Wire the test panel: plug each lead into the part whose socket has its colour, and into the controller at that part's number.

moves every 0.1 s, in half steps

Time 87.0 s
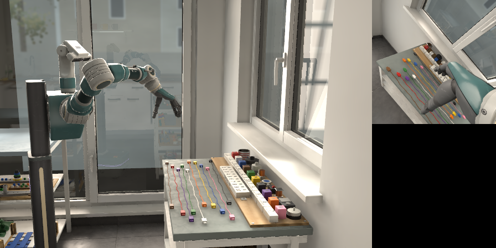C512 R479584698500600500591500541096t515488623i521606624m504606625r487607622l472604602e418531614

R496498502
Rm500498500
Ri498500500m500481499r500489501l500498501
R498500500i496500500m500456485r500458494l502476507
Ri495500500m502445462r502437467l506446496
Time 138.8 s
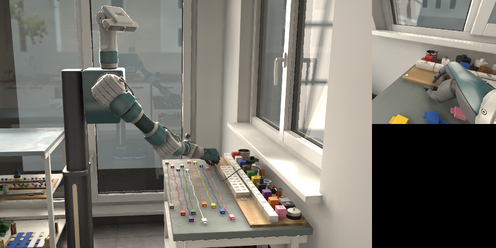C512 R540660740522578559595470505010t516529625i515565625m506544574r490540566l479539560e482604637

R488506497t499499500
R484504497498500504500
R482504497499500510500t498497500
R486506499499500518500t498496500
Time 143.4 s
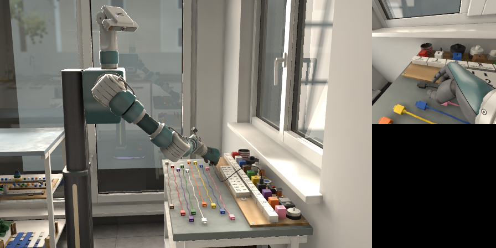C512 R537654730498575566600497507011t515528624i515565626m506543574r490540564l478539558e491602619

Rr500500502
hold
hold
hold
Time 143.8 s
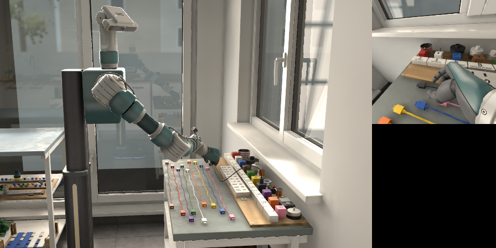C512 R537654730497575566600497507011t515528624i515565626m507543574r490540566l479539559e491602619

R499500514497502488500e497498518
R497500526493502478500e488502537
R496502532490502472500e480508543
R498504530490504472500e476508545
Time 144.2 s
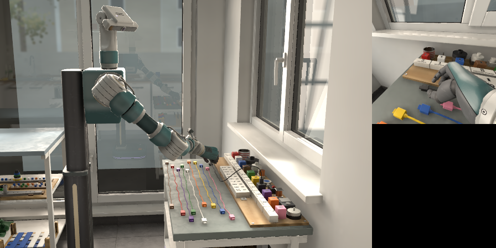C512 R537655735510578562598483506011t515528624i515565626m507543574r490540566l479539559e489603625

R498510530493504474500e475506547
R500516528495504478500
R499524518497502486500
R496522506498500496500
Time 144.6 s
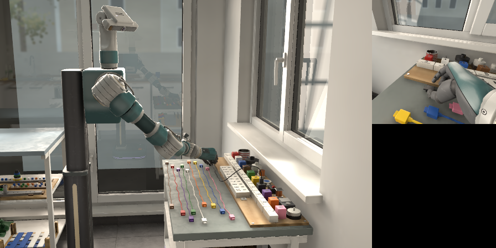C512 R538659739521578559595470506011t515528624i515565626m507543574r490540566l479539559e483604634

R494516500498500506500
R492508498499500516500
R494510498498500528500
R494512498496500536500
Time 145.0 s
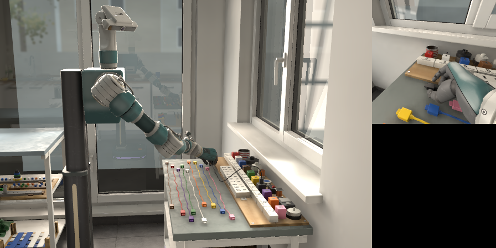C512 R537659739513580559598480506013t515528624i515569626m507544574r490540566l479539559e484603634

R496516494500494530500i500495499
R498520492505488520500i500492499
R497524490509486514500i500491498
R497526490507486514500i500490498
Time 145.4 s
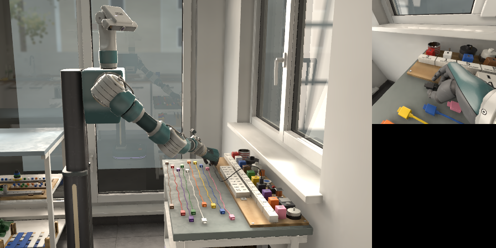C512 R537658738497577563599493513014t515528624i516571626m507544574r490540566l479539559e488601631

Ri499489498
R492524496498496508500t500502500i499492499
R490524497t500504500
Rt500504500
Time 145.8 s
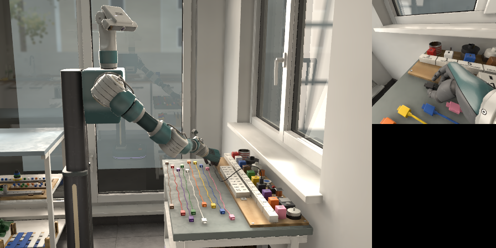C512 R537658738493576565599495516012t515530624i516571626m507544574r490540566l479539559e489601629

Rt500504500
Rt500504500i499492499
Rt500504500
Rt500504500
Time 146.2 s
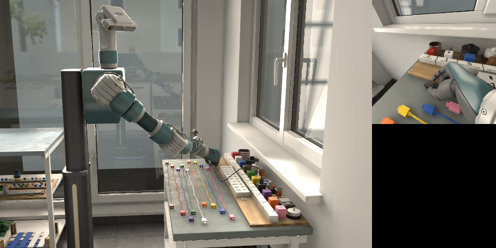C512 R537658738493576565599495516007t515535624i516571626m507544574r490540566l479539559e489601629

Rt500504500
Rt500504500i499491499
Rt500504500
Rt500504500
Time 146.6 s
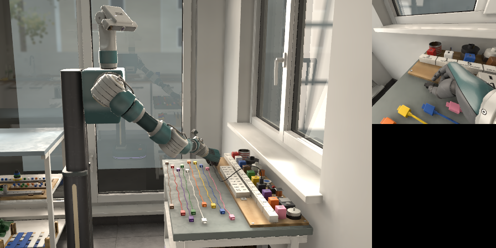C512 R537658738493576565599495516002t515540625i516571627m507544574r490540566l479539559e489601629

Rt499504500i499490499
Ri499489499
Ri500488499
Rt500501500i500486498
Ri500485498
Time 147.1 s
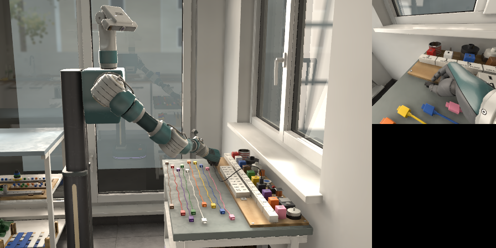C512 R537658738494576565599495516000t515543625i517569628m507544574r490540566l479539559e489601629

Ri500484498
Ri500483498
Rt500502499i500485496
Rt501507498i501480495m500500498r500501499l500500499
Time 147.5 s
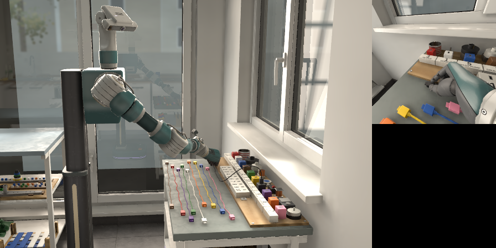C512 R537658738494576565599495516000t515544625i517566628m507544574r490540566l479539559e489601629

Ri501484495m500500497r500500497l500500498
R490520499496500504500t500509498i501484495r500500498
R488522499t499503499i500490496
R488520497t499492500i499499498m500500501r500500501l500500501
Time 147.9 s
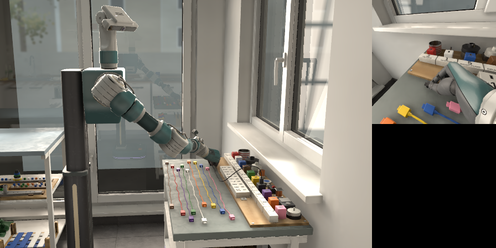C512 R537659738493576565599496516000t518545625i517556627m507544572r490540564l479539558e489601629

R493504482t497484500i499508499m500500503r500500502l500500502e513494481
R502486468t497483499i499510498
R508478458t496484499i498511498
R506476456t499494500i499506500
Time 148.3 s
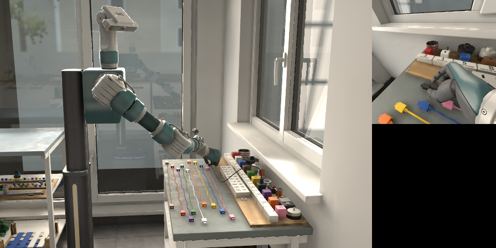C512 R537656733492577564599497516011t515528624i516565625m507544575r490540566l479539559e492600622

R502486470t500500501i500501501
R499494490i500499501
Rt500502500i500498500
hold
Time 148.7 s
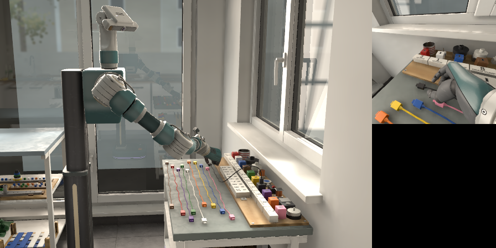C512 R538655729492577564599497516012t515528625i515566625m507544575r490540566l479539560e493600618

hold
hold
R493500518500506494500
R490502537497512486500e474518545
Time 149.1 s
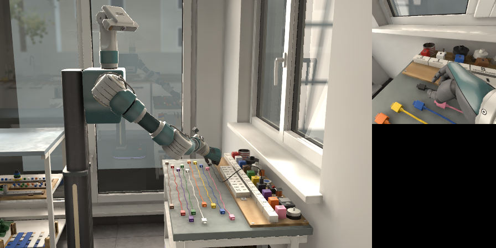C512 R538655730494577564599496514011t515528624i515566625m507544575r490540566l479539560e492600619

R486512545497516484500e471514558
R488522539497514486500e475506555
R491524523499508490500e480502539
R494522508e487504521
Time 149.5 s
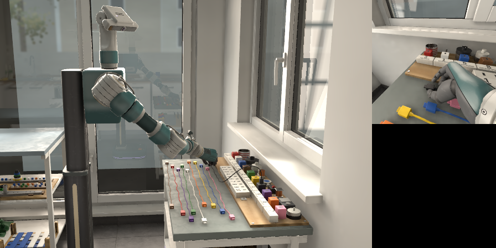C512 R536659738507578562599486506011t515528624i515566625m507544575r490540566l479539560e487602630

R498514500
R498508498
R496506498498500502500
R494506498498500506500
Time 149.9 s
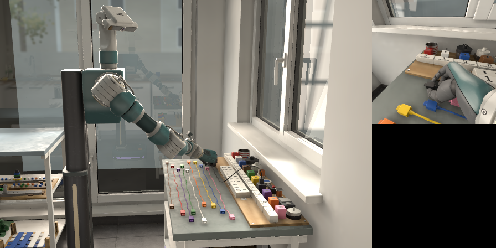C512 R535660738506578562599488506009t517531624i515566625m507544575r490540566l479539560e486603631

R492504498498500508500
R492504496498500508500t497496501
R496506494497492510500t497495501
R500506492497484512500t496494501
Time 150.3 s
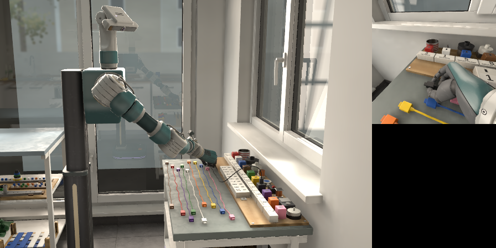C512 R534661737498579561599495510008t518532624i515566625m507544575r490540566l479539560e488602630

R502506492498488508500t495493501
Rt494493501
hold
Rt493494501
Rt496502500i500496500
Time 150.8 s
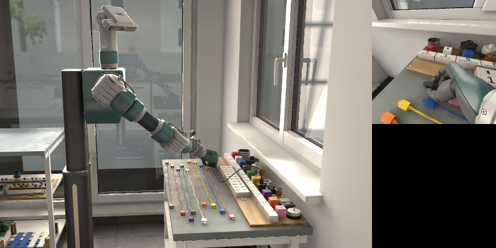C512 R535661737494579561599497513010t517530624i515566625m507544575r490540566l479539560e490600629

Rt497503500
Rt497504500i500495500
Rt498504500i501495500
Rt497504500i500497500
